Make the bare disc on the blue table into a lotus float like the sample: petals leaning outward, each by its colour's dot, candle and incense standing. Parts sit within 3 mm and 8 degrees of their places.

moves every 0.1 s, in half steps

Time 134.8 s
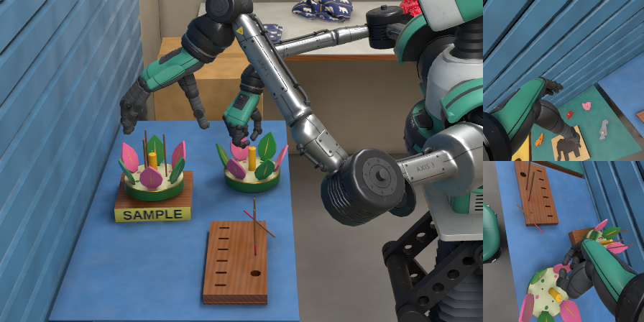C527 R502721692519596520431527433003t517534606i518559607m507543571r490542562l479540557e587655722 L467633539499600500600501497096t515512623i521394624m504394625r487393622l472396602e542642498

R509482386487500512500m500500502r500500502e494496499
R508482379485500513500m500501502r500500502l500499501e494500499
R507486375483500515500
R505486375482500517500r500499501l500499501
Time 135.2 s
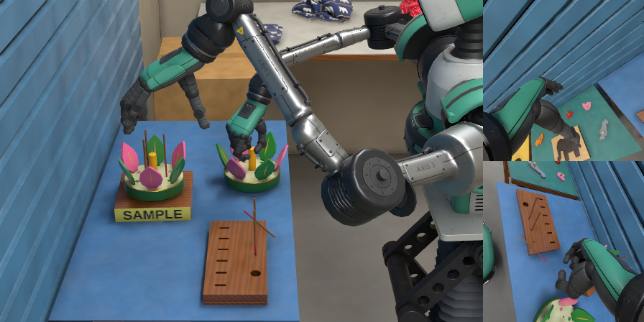C527 R503718666509599511428514432007t517531607i518563608m507543574r490542565l479539559e585655722 L467633539499600500600501497096t515512623i521394624m504394625r487393622l472396602e542642498

R505490375482500517500r500499501
R505496378483500515500
R503502384485500513500
R504510403490500510500
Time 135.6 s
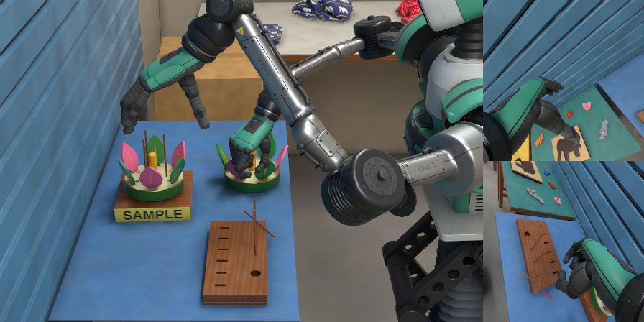C527 R502717640498600499428498431007t517531607i518563608m507543574r490541565l478539559e579661718 L467633539499600500600501497096t515512623i521394624m504394625r487393622l472396602e542642498

R503518425493500507500
R501522457495500505500
R499522484
R500516498
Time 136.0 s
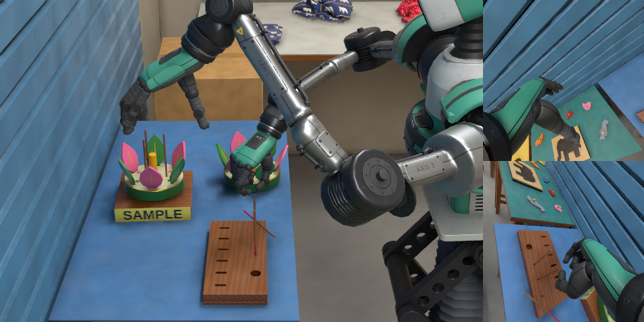C527 R502721629495600496428493431007t517531607i518563608m507543574r490541566l478539559e574667715 L467633539499600500600501497096t515512623i521394624m504394625r487393622l472396602e542642498

R502508500
hold
R500500500
hold
R500500500
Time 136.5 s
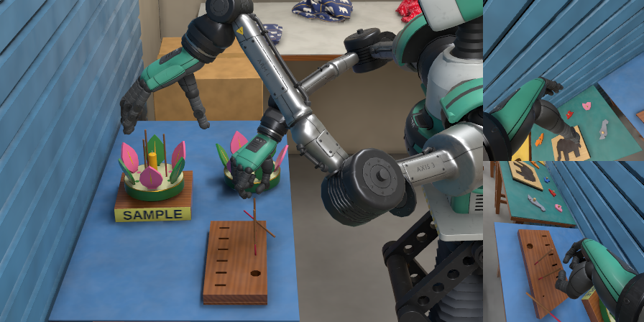C527 R502722629494600496428493431007t517531607i518563608m507543574r490541566l478539559e574667715 L467633539499600500600501497096t515512623i521394624m504394625r487393622l472396602e542642498

R500504500
R500520500e496500499
R500536500
R498538500
